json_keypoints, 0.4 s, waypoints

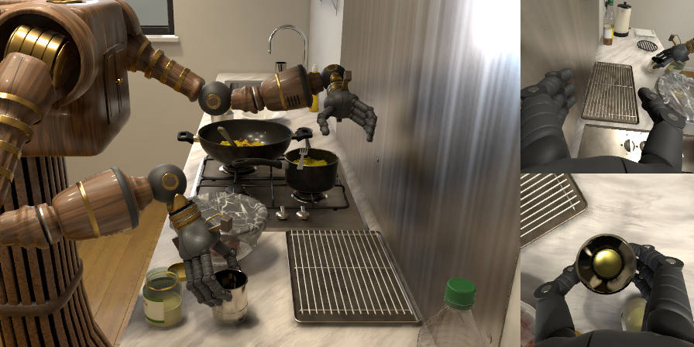R 439 -407 63, 49 -24 -84, -44 -90 0, 64, tips 0 -42 145, 23 35 146, 0 39 147, -23 34 146. L 726 -21 268, 5 -93 -38, -100 -5 0, 96, tips 0 57 145, 23 -56 147, 0 -56 147, -23 -56 147. Camera 496 -1295 647, 1 93 -36, 100 -1 1
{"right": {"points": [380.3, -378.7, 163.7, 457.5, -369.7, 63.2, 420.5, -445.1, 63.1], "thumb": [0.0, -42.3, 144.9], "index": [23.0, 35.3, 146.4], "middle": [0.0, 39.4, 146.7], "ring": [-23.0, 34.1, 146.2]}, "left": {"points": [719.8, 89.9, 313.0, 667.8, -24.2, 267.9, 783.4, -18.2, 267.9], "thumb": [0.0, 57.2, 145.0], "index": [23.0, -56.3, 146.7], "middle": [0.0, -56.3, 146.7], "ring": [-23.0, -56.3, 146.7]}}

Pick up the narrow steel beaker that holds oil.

{"right": {"points": [386.2, -375.2, 194.3, 460.7, -372.3, 94.0, 430.8, -435.3, 94.2], "thumb": [0.0, -7.7, 135.2], "index": [23.0, 15.2, 142.4], "middle": [0.0, 13.0, 141.7], "ring": [-23.0, 16.0, 142.2]}, "left": {"points": [720.4, 90.0, 312.9, 668.2, -24.0, 268.3, 783.0, -18.3, 267.5], "thumb": [0.0, 58.3, 145.4], "index": [23.0, -56.4, 146.9], "middle": [0.0, -56.4, 146.9], "ring": [-23.0, -56.4, 146.9]}}
